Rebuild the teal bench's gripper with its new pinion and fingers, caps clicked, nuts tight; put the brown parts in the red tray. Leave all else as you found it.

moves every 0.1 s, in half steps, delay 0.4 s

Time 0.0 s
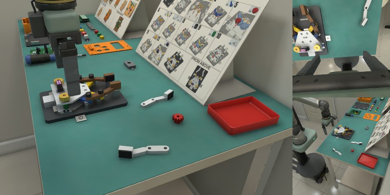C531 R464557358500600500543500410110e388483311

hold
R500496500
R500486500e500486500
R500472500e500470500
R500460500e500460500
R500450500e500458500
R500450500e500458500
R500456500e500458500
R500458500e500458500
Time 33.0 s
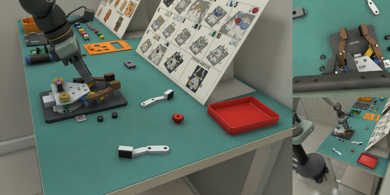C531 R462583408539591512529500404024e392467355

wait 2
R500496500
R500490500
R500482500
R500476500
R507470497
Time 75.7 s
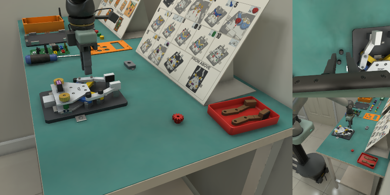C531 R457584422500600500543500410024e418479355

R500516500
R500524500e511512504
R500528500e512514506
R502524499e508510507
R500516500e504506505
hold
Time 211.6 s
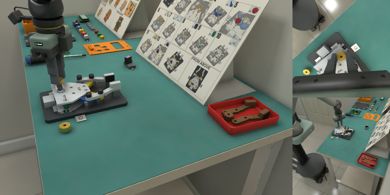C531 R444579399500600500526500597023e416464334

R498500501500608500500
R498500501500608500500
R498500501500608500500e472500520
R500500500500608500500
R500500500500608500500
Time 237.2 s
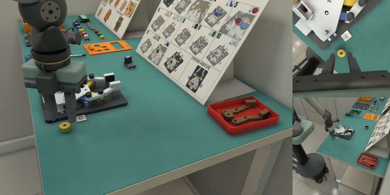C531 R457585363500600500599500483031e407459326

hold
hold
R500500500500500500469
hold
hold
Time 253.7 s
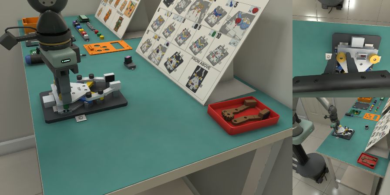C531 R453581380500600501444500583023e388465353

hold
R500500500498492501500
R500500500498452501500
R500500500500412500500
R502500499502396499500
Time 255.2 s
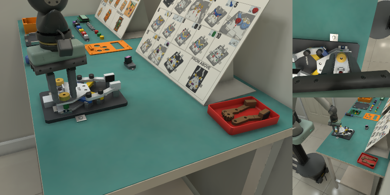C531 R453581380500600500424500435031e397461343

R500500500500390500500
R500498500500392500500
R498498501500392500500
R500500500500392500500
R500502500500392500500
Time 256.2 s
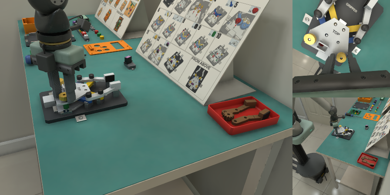C531 R453581380500600500594500465031e408460332

R500500500500392500500
R500500500500392500500
R500500500500390500500
R500500500500390500500
R500500500502392499500
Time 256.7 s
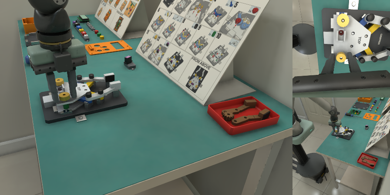C531 R453581380500600500578500563031e412461328

R500500500502392499500
R500500500500392500500
R500500500500392500500
R500500500500400500500
R500500500500438500500
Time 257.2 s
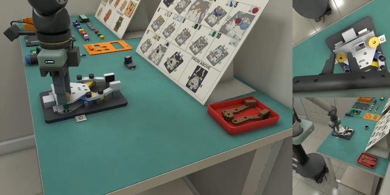C531 R453581380500600500485500599031e418462322

hold
R500500500500498500500
hold
R500500500500500500469
hold
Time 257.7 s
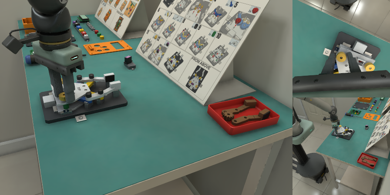C531 R453581380500600500420500559031e424464317

hold
hold
R500500500500508500500
R500500500500546500500
R500500500500588500500
R500500500500606500500
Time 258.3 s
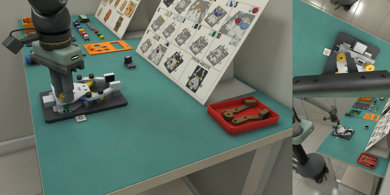C531 R453581380500600500419500558023e424464316

R500500500500608500500
R500500500500608500500
R500500500500608500500
R500500500500608500500
R500500500500608500500
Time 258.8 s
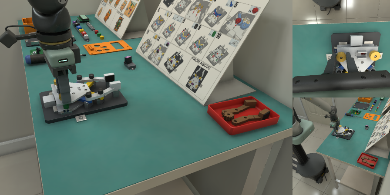C531 R453581380500600500452500588023e420463320

R500500500500608500500
R500500500500608500500
R500500500500610500500
R501500502500610500500
R501500502500608500500
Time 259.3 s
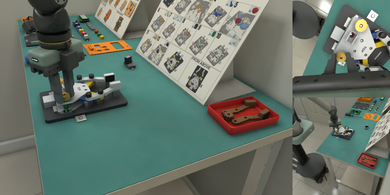C531 R453581380500600500551500586023e414461326

R501500502500608500500
R501500502500608500500
R501500502500608500500
R501500502500608500500
R501500502500608500500
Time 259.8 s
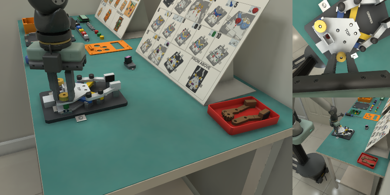C531 R453581380500600500599500489023e409460331

R503500501500608500500
R503500501500610500500
R503500501500610500500
R502500499500608500500
R502500499500608500500
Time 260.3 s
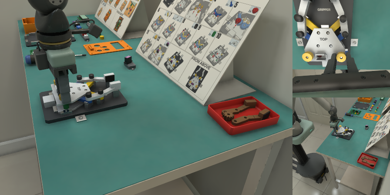C531 R453581380500600500542500409023e404460335

R502500499500608500500
R502500499500610500500
R502500499500610500500
R502500499498608501500
R502500499498608501500
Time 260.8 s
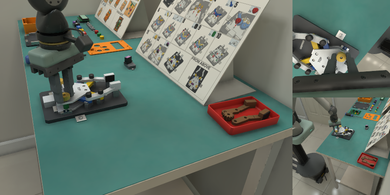C531 R453581380500600500443500418023e400461340

R502500499500608500500
R500500500500608500500
R500500500498608501500
R500500500498602501500e469516537
R500500500500564500500
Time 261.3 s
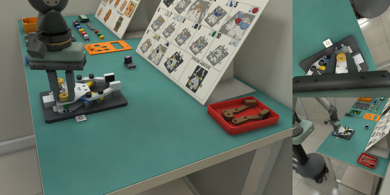C531 R453581380500600500400500497023e395462346

hold
hold
hold
R500500500500500500510
R500500500500500500507
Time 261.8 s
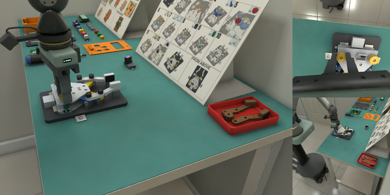C531 R453581380500600500443500582023e388465353

hold
hold
R500500500500474500500
R500500500500430500500
R500500500500402500500
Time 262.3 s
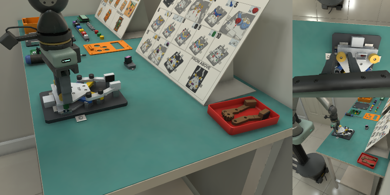C531 R453581380500600500444500583030e388465354

R500500500500394500500
R500500500500392500500
R500500500500390500500
R500498500500392500500
R499500498500392500500
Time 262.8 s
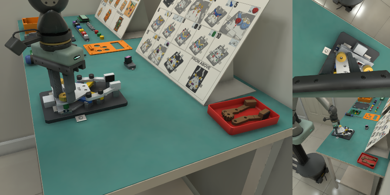C531 R453581380500600500409500541030e391464350

R500500500500392500500
R500500500500392500500
R500500500500392500500
R500500500500392500500
R500500500500392500500
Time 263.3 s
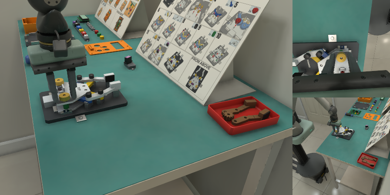C531 R453581380500600500418500442030e397461344

R500498500498392501500
R500498500498392501500
R500500500500392500500
R502500499501392502500
R500500500500392500500
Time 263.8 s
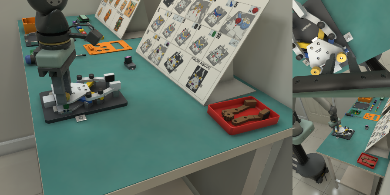C531 R453581380500600500508500400030e402460338

R500500500500392500500
R500500500500390500500
R500500500500390500500
R500500500500392500500
R500500500500392500500
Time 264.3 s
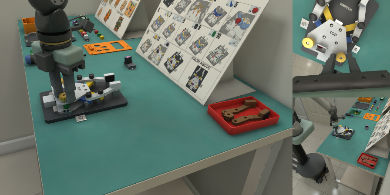C531 R453581380500600500584500447030e407460333

R500500500500392500500e514502487
R500500500500392500500
R498500501500392500500
R500500500500392500500
R500500500500392500500
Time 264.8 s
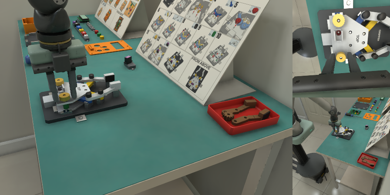C531 R453581380500600500583500555030e412461328

R500500500500392500500
R500500500500392500500
R500500500500392500500
R500500500500392500500
R500500500500416500500
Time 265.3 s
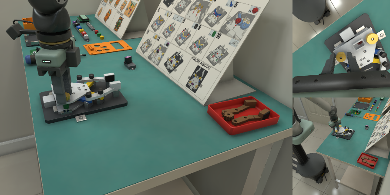C531 R453581380500600500495500600030e417462323

R500502500501460502500
R500500500
R500500500500500500500
hold
hold
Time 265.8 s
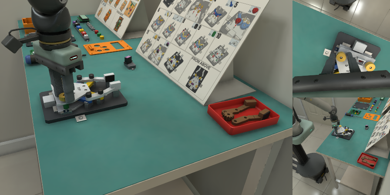C531 R453581380500600500421500562030e423464317

R500500500500500500469
hold
R500500500
hold
R500500500500524500500
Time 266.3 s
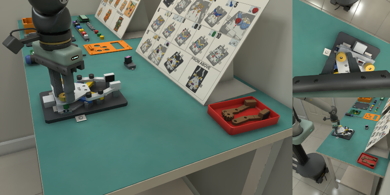C531 R453581380500600500419500558030e424465317

R500500500500568500500
R500500500500598500500
R500500500500606500500
R500500500500606500500
R500500500500604500500
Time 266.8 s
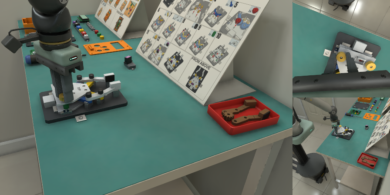C531 R453581380500600500428500569023e423464317

R500500500500606500500
R500500500500606500500
R500500500500606500500
R500500500500606500500
R500500500500606500500
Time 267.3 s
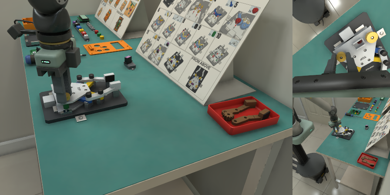C531 R453581380500600500520500598023e417462323

R500500500500606500500
R500500500500606500500
R501500502500606500500
R501500502500606500500
R501500502500606500500
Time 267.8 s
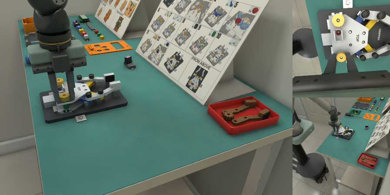C531 R453581380500600500590500544023e412461328

R501500502500606500500
R501500502500606500500
R501500502500606500500
R501500502500606500500
R500500500500606500500
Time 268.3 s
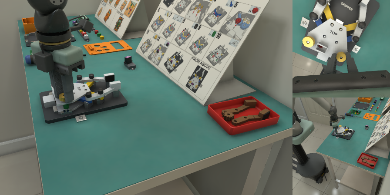C531 R453581380500600500579500439023e407460333

R502500499500606500500
R502500499500606500500
R502500499500606500500
R502500499500606500500
R502500499500606500500
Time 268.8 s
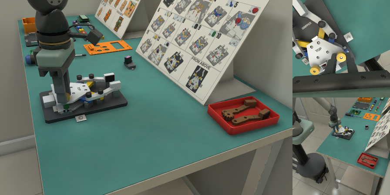C531 R453581380500600500500500400023e402460338

R502500499500608500500
R502500499500606500500
R500500500500606500500
R500500500500608500500
R500500500500608500500
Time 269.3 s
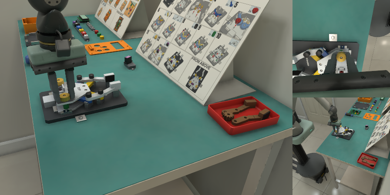C531 R453581380500600500410500456023e398461343

R500500500500608500500
R500500500498608501500
R499502498498608501500e455528554
R500502500500584500500e450532559
R500502500499542498500
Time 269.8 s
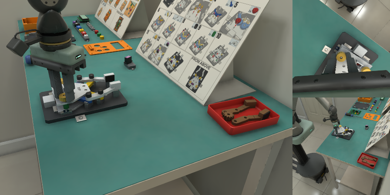C531 R453581380500600501410500543024e392463349

hold
R500502500
hold
R500502500500500500510
R500502500500500500508
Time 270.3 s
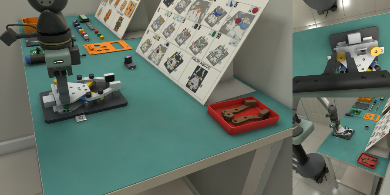C531 R453581380500600500467500594023e384468359

hold
hold
R500496500
R500492500
R501484502500496500500e488500503
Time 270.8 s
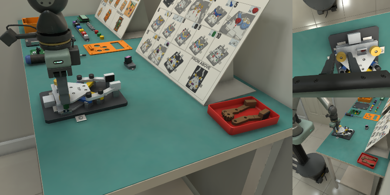C531 R453581380500600500467500595031e384468359

R503476505500490500500e482504509
R507476519502474499500e483510515
R515482533502452499500e495514518
R521492545501432497493e514510511
R525498552503420496500e529506504
R526500556503416496500
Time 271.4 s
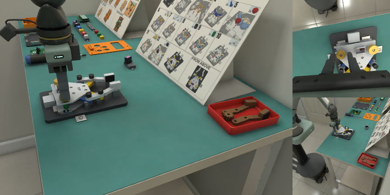C531 R453579380500600500465500594031e381468360

R526502559502414495500
R526502559501414493500
R527502558501414493500
R527502558501414493500
R527500558501414493500
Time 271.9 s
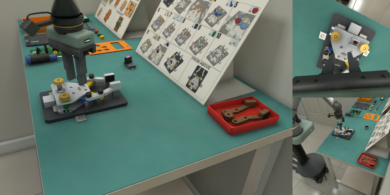C531 R459575393502600503415500553029e385471363

R526500556501414493500
R526502556500414491500
R526502559500414491500
R526502559500414491500
R526502556499414489500
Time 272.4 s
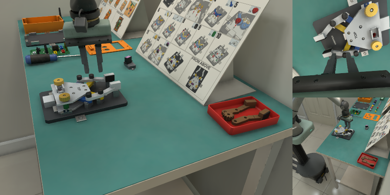C531 R467576409505600505404506474024e395475364

R525504557497414488500
R526506559497414488500
R527508558497414488500
R526508556496414486500e533544518
R526510559498414486500e531548519
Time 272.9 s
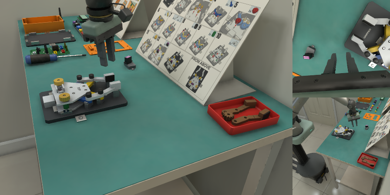C531 R474576424507599509455512411024e406481366

R525510557496416486500
R527510552496420486500
R521508545497434488500
R515504533498454492500
R509502518499474494500
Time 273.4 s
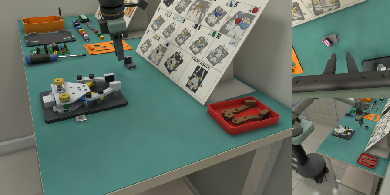C531 R481578441510599512536508407024e416493371

hold
R498500501500498500500
hold
hold
R500506500
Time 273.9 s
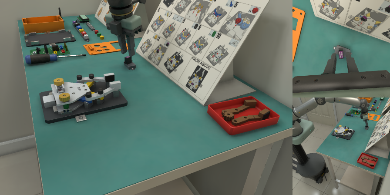C531 R486580451512598515579500438024e423505374

R500512500
R500518500
R500520500
R500516500
R501510502
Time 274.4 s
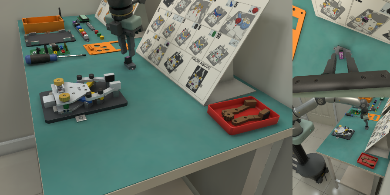C531 R486581451512598515579500439024e423505374

R501504502
R500502500
R500500500500500500476
R500500500
hold
